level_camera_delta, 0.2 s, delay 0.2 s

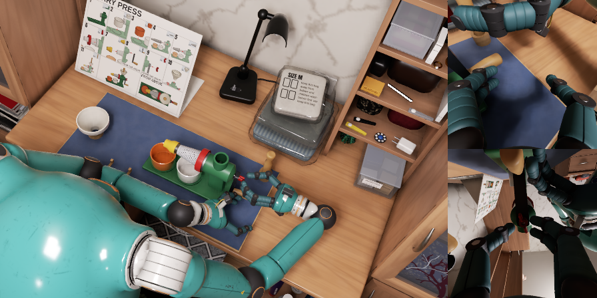R 181 1307 730, -89 0 45, -45 -4 -89, 24, tips 0 -21 145, 12 20 146, -12 20 147. L 170 1396 668, 76 57 30, 37 0 -93, 80, tips 0 49 145, 12 -48 147, -12 -48 147. Base. Camera 1442, 7 84 54, 100 -8 0

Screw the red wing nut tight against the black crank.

R489501504489500506485t500509500i500493500m500492500 L500500500500500500501t500501500i500500500m500500500 B500500500
